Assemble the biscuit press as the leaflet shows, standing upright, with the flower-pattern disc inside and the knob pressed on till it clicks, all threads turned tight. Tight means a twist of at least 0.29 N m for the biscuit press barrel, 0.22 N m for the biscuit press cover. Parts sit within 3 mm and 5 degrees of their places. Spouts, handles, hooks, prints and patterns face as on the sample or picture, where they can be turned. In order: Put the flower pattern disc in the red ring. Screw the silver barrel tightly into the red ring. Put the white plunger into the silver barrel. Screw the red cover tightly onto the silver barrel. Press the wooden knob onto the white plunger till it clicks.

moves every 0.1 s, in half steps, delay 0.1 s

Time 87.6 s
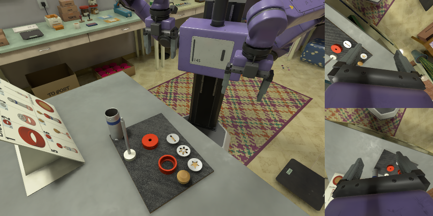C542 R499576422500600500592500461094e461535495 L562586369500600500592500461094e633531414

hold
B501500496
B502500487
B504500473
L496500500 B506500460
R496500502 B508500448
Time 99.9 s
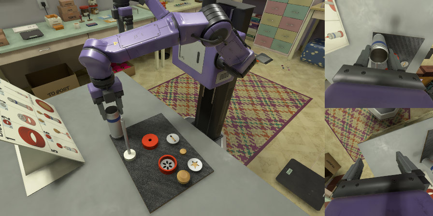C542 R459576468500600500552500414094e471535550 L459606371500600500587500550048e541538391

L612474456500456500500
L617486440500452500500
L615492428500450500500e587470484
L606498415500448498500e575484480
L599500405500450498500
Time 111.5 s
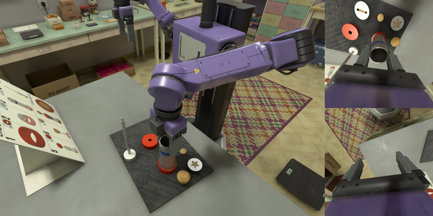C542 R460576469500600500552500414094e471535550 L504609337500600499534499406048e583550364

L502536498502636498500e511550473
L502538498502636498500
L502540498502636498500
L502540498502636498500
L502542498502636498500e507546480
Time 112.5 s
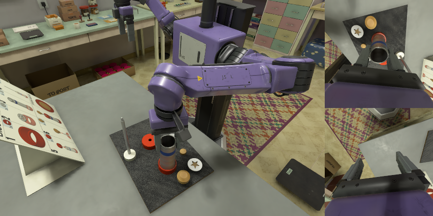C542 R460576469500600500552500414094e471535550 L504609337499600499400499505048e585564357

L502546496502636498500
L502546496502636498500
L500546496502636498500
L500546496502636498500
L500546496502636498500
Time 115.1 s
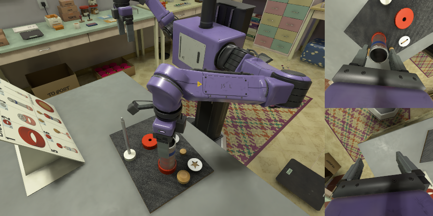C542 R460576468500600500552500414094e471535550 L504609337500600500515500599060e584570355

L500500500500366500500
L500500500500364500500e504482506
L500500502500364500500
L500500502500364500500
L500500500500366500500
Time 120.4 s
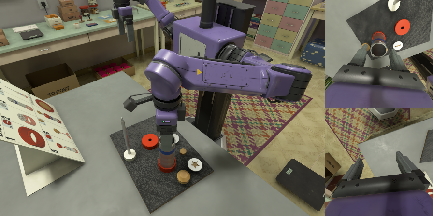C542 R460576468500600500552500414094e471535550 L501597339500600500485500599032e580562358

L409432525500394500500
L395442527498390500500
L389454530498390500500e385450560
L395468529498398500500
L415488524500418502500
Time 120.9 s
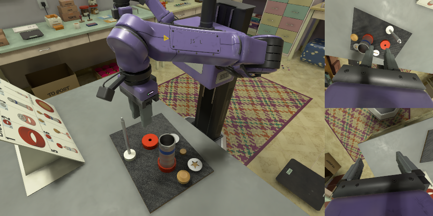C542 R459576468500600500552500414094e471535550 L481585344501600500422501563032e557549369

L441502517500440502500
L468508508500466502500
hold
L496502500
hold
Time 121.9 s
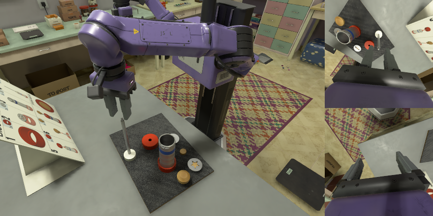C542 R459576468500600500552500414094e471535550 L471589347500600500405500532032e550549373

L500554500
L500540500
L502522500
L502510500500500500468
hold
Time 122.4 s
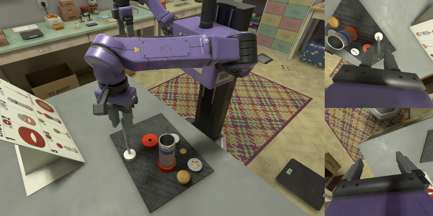C542 R459576468500600500552500414094e471535550 L471597347500600500405500533032e552551370

L500500500
hold
L500496500500498500500
L500482500500494500500
L500462500500486500500
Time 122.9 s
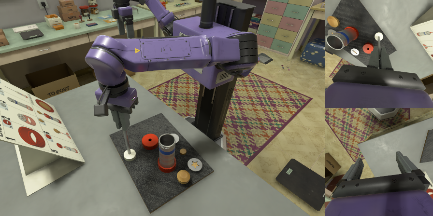C542 R459576468500600500552500414094e471535550 L471596347500600500405500530009e551551370

L504434500498464500500
L510408500498440500500
L520392497498422500500
L532386492500414500500e494464536
L547392488500410500500
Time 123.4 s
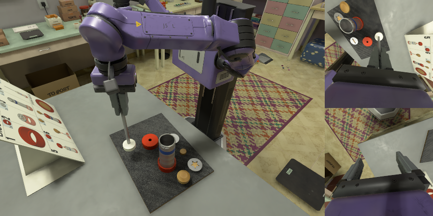C542 R459576468500600500552500414094e471535550 L474578347500600500401500487009e550543377

L563400483500410500500
L581416478500410500500
L593432473500410500500
L601456471500412500500
L601480473500418500500
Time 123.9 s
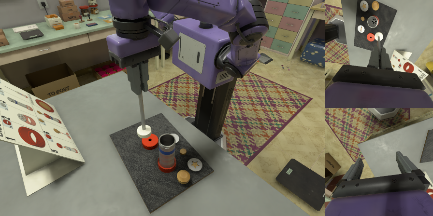C542 R459576468500600500552500414094e471535550 L494559341499600499436499423009e560535381

L581502478500436500500
L555514485502454498500e556492493
L528514493502474498500
hold
hold
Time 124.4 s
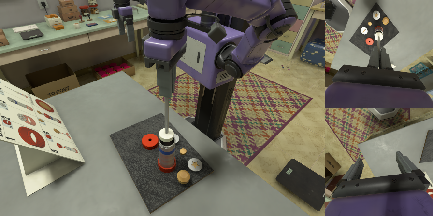C542 R459576468500600500552500414094e471535550 L503561339500600500460500408009e571532380

hold
hold
L502512500
L502524500
L502532500
L500536500
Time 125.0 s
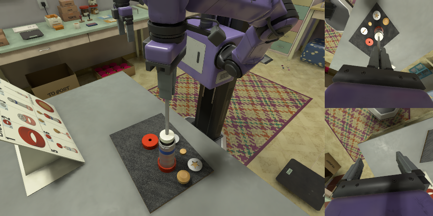C542 R459576468500600500552500414094e471535550 L503564339500600500460500409009e573533379

L500552500
L500570500
L500590500
L502600500e529528471
L502600500e526530469
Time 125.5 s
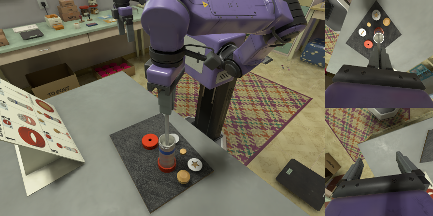C542 R459576468500600500552500414094e471535550 L503579338500600500460500408009e578536375

L500590502e521528473
L500568502
L500546502
L500524500
hold
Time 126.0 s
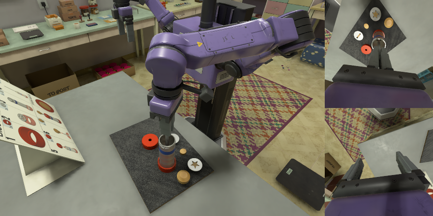C542 R459576468500600500552500414094e471535550 L503595339500600500460500409009e581540371

hold
hold
L500500500500500500525
hold
hold
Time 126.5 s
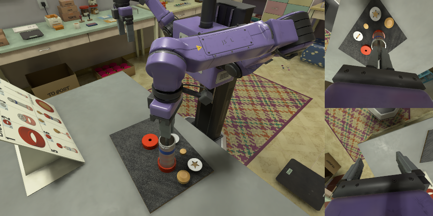C542 R459576468500600500552500414094e471535550 L503596338500600500460500409034e581540371

hold
L500488502
L500468500
L500446502
L500430502
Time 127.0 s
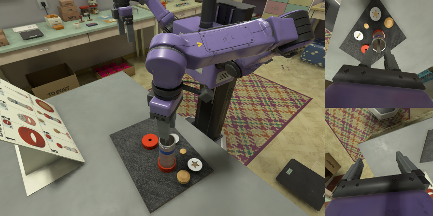C542 R459576468500600500552500414094e471535550 L503590339500600500460500409034e580539372

L493436512500500500540
L483458527500500500540
L470498548500490500540
L457536564500470500540e481486517
L452568574500440500540e473484521
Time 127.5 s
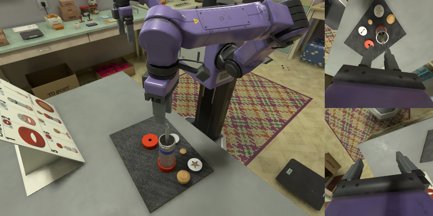C542 R460576468500600500552500414094e471535550 L498587347500600500470500405072e577535377

L452588574500410500517e464478532
L457604566500388500500e454474540
L463614558500376500500e444476543
L472620543500374502500e440484541
L483624527500376502500e438492537
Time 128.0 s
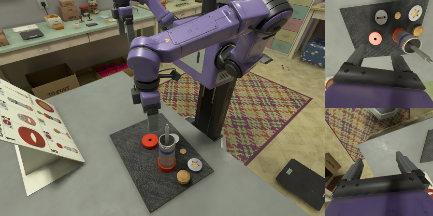C542 R459576468500600500552500414094e471535550 L489611361500600500553500415076e566530385

L493612510500392502500e443498531
L498588502500414502500e453504520
L502556500500444500500
L502528500500472500500
hold
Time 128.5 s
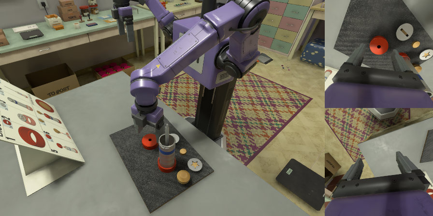C542 R459576468500600500552500414094e471535550 L488626361500600500587500451076e556530389

hold
hold
L500512500
L500524500
L500538500
L500542500
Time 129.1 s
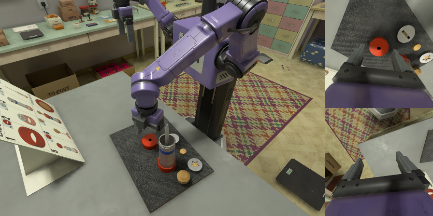C542 R459576468500600500552500414094e471535550 L488629361500600500587500451076e555531389

L500538500
L500530500
L500516500
L500508500500500502460
L500500500500500502460
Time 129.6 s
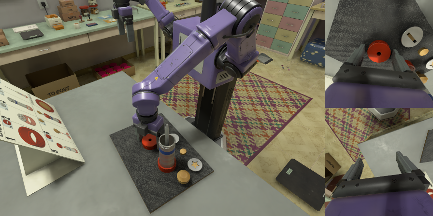C542 R459576468500600500552500414094e471535550 L488635361500600500587500451076e553533388

L500500500500500500460
L500498500500500500490
L500496500500498500490
L500480500500494500490
L500458502500486500500
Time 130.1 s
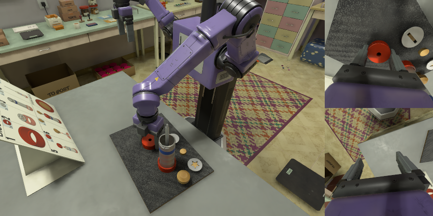C542 R459576468500600500552500414094e471535550 L488635361500600500588500452059e553533388

L500426500500458500500
L500400500500426500500e517462551
L504382496500402500500e515460561
L508374492500394500500e513464565
L513372483500390500500e509472562
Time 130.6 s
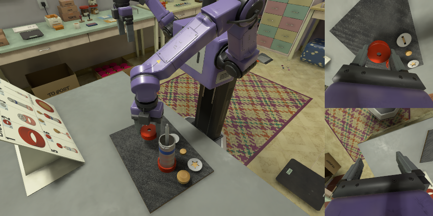C542 R459576468500600500552500414094e471535550 L489616361500600500600500497059e556525399

L517374475500390500500
L524380463500390500500
L532386450500390500500
L541398438500390500500
L546414428500392500500
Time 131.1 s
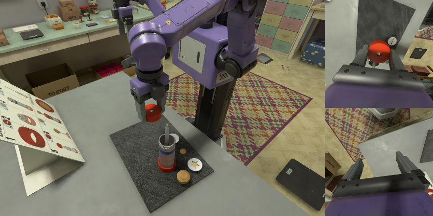C542 R459576468500600500552500414094e471535550 L495587352499600500562501578059e557522408

L546446428500404498500
L543478434500422498500
L532508452500440500500
L519524471500456500500e478508503
L509522488500474500500e478506509
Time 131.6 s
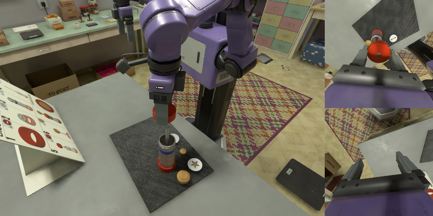C542 R459576468500600500552500414094e471535550 L503581340500600500512500599059e554524406

hold
L500502500498496500500
hold
hold
L500516500
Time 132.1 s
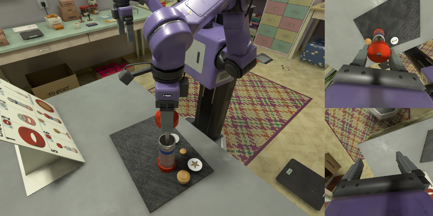C542 R460576468500600500552500414094e471535550 L503583339500600499503501600059e552524407

L500532498
L500544498
L500546498
L500548500
L500550502
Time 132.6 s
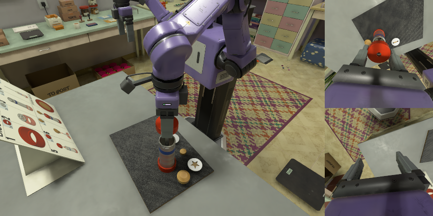C542 R459576468500600500552500414094e471535550 L503592338500600500504500600059e551525407

L500550502
L500550500
L500542500
L500534500
L500526500
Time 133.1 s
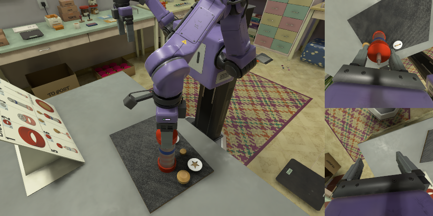C542 R459576468500600500552500414094e471535550 L503602338500600499503501600059e548526406

L502522500500508500500
L500516500502548500500
L500514500500594500500
L500514500500628498500
L502514500502640498500
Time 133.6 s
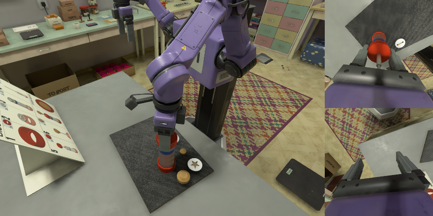C542 R460576469500600500552500414094e471535550 L503604339500600499547501588059e552525403

L500514498502644498500
L500514498502644498500
L502514500502644500500e553508445
L502514500502644500500e555512443
L502514500500644500500e553516443
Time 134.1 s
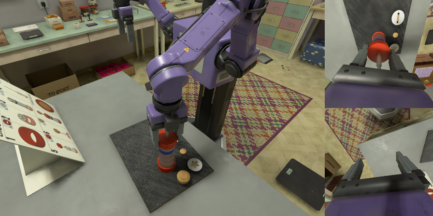C542 R460576469500600500552500414094e471535550 L503604339500600499599500510059e563526393

L500514500502644498500e549522443
L502514500502644498500e547528442
L502514500502644498500
L502514500502644500500
L502514500502644498500
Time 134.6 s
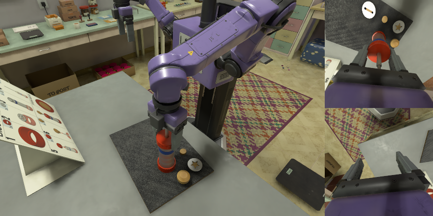C542 R460576469500600500552500414094e471535550 L503604339500600499545500411059e573531381

L502514500502644498500e537546444
L502514498502644498500
L502514498502644500500
L502514498502644500500
L502514500500644498500e524552457
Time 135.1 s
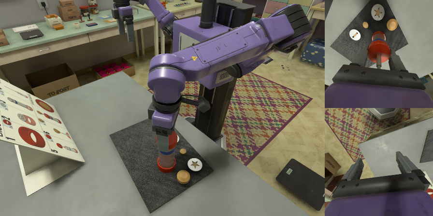C542 R460576469500600500552500414094e471535550 L503604339500600500451499413059e580541371

L502514500500644498500
L502514498502644500500
L502514498502644498500
L502514498502644498500
L502514498500642500500e511548471
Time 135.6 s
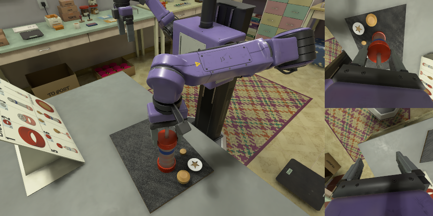C542 R460576469500600500552500414094e471535550 L503604339500600499401500515059e583550364

L502514498502642500500e509548474
L502514498500644500500e507546478
L502514498500644498500e503544480
L502514498500644498500e503538484
L502514498502644498500e501532486
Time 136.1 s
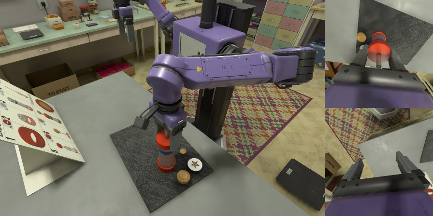C542 R460576469500600500552500414094e471535550 L503604339500600499457500590059e584559359

L502514498502638498500e501530488
L502508498500614498500e502526490
L500504500500588498500e497538486
L502502498500558500500e495544484
L502500498
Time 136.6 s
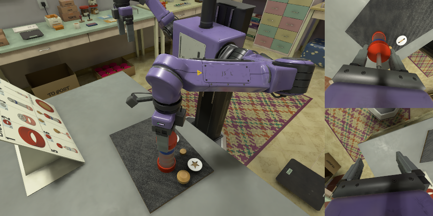C542 R459576468500600500552500414094e471535550 L503604339500600499543501591059e584566357

L502500498502512500500
hold
hold
hold
L502500500500500500513
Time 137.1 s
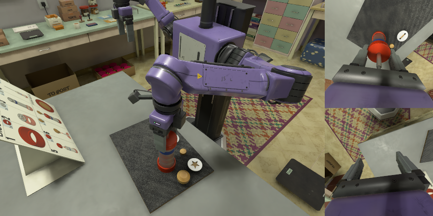C542 R459576468500600500552500414094e471535550 L503604339500600500550500586059e583568356

hold
hold
hold
L500498500500474500500
L500494500500428500500
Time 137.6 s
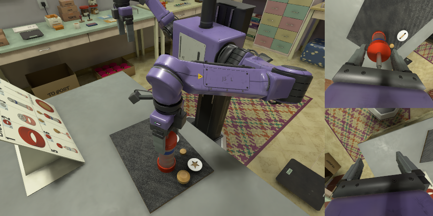C542 R459576468500600500552500414094e471535550 L503604338500600500547500588072e584567356

L500492500500386500500e500482506
L500494500500364498500e500478508
L500498500500358500500
L500500500500358500500
L500500502500358500500
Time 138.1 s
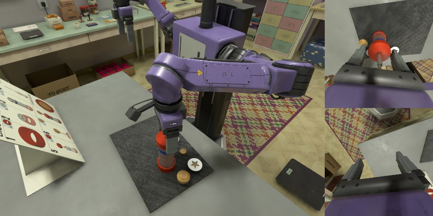C542 R459576468500600500552500414094e471535550 L503604338500600500445500583072e584562358

L500500502500358500500e500474510
L500500500500358500500
L500500500500358500500
L500500500500358500500
L500498500500358500500e497466516
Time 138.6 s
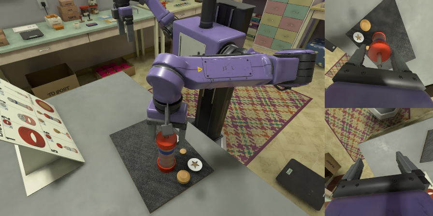C542 R459576468500600500552500414094e471535550 L503604339500600500401500489072e584556361

L500498500500358500500
L500500500500358500500
L500500500500358500500e491462524
L500500500500358500500
L500498500500358500500
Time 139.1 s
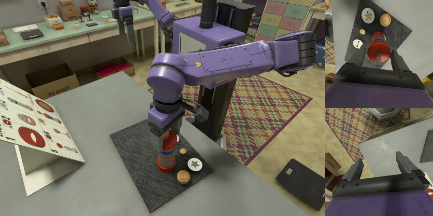C542 R459576468500600500552500414094e471535550 L503604339500600500464500407072e583547366

L500498500500358500500e484456533
L500498500500358500500
L502500500500358500500
L502500500500358500500e476456541
L500500500500358500500
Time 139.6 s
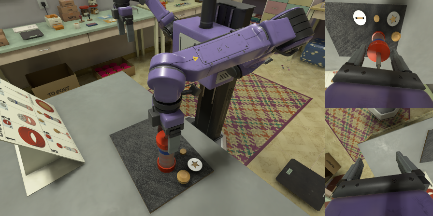C542 R459576468500600500552500414094e471535550 L503604339500600500557500418072e578537374

L500500500500358500500
L500500500500358500500e464462550
L500498500500358500500
L500498500500358502500
L500498500500358500500e457474552
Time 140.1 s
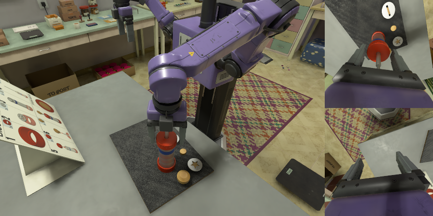C542 R459576468500600500552500414094e471535550 L503604338500600500597500524072e570529385

L500500500500358500500
L500500500500358500500
L500500500498358500500e452488550
L500500500500372500500
L500500500500394500500
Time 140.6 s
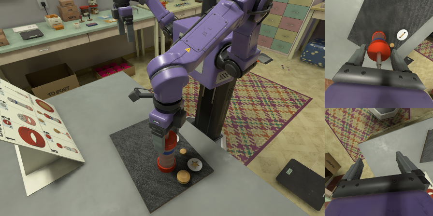C542 R459576468500600500552500414094e471535550 L503604339500600500535500594072e560525396

L500500500500428500500
L500500500500462500500
L500500500500486500460
L500500500500498500460
L500500500500500500460
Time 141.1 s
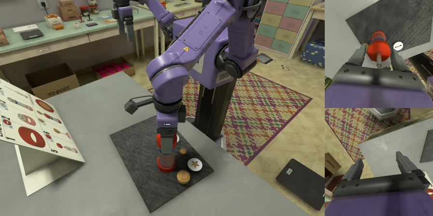C542 R459576468500600500552500414094e471535550 L503603339500600500503500600059e556525399

L500500500500502500490
L500502500500500500490
L500508500500500500490
L500512500500526500500
L500514500500572500500
L500516500500614500500e540506458
L500518500500636500500e549510447
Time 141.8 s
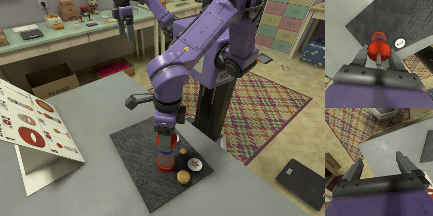C542 R460576469500600500552500414094e471535550 L503604339500600499537501593059e559525396

L500520498502642500500e551514443
L500520498502642498500e549520443
L500522500502642498500e547524444
L502524500502642500500e547530444
L502526500502644500500e545534442
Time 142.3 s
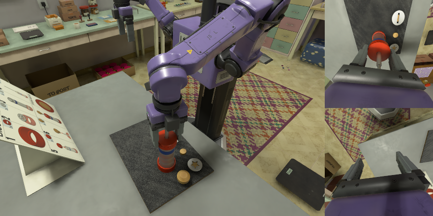C542 R460576469500600500552500414094e471535550 L503604339500600499600500501059e570529385

L502526500502644498500e541540442
L502528500502644498500e539546442
L502530500502642498500e535550444
L502532498502642498500e531552446
L502532498502644498500e525554449
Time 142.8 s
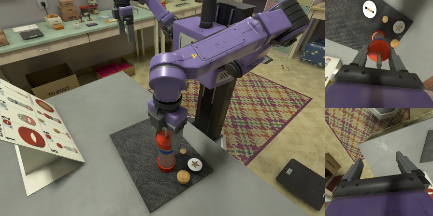C542 R460576469500600500552500414094e471535550 L503604339499600499557499418059e579537374

L502534498502644496500e524556451
L502536498502642496500
L504538498502642498500
L504538496502642498500
L504540496502644496500e512556465
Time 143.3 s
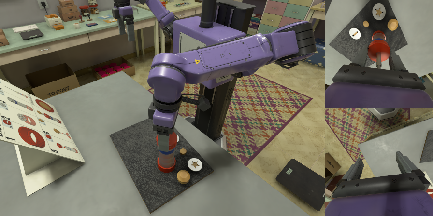C542 R460576469500600500552500414094e471535550 L503604339499600499454499411059e583547366

L502540496502644496500e510556467
L502540496500642498500e511554469
L502540496502642498500e509550474
L502540496500642498500e509548476
L502540494502642498500e509548478
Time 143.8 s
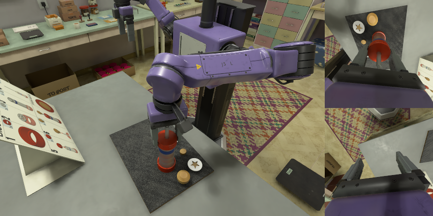C542 R460576469500600500552500414094e471535550 L503604339499600499400500510059e584556361

L502540496502642498500
L502540496502644498500
L502540496502644498500
L502540496502644498500
L502540496502642496500
